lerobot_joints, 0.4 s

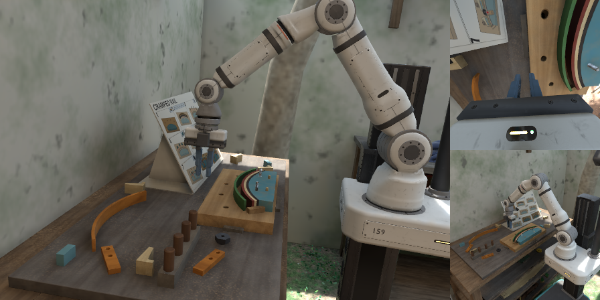R joints 80 30 102 7 48 90, 172 -524 124, 8 1 -100, -9 100 1, 17. Torso joints 469. Base. Camera 1165 -223 457, -94 -23 -25, -26 96 7
{"j1.pos": 80.0, "j2.pos": 30.3, "j3.pos": 101.7, "j4.pos": 6.6, "j5.pos": 48.1, "j6.pos": 90.5, "grip.pos": 16, "t1.pos": 469.0, "forward.pos": 0.0, "left.pos": 0.0, "turn_left.pos": 0.0}

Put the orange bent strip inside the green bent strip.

{"j1.pos": 76.5, "j2.pos": 42.5, "j3.pos": 79.9, "j4.pos": 15.1, "j5.pos": 56.6, "j6.pos": 90.1, "grip.pos": 16, "t1.pos": 469.0, "forward.pos": 0.2, "left.pos": 0.0, "turn_left.pos": 0.0}
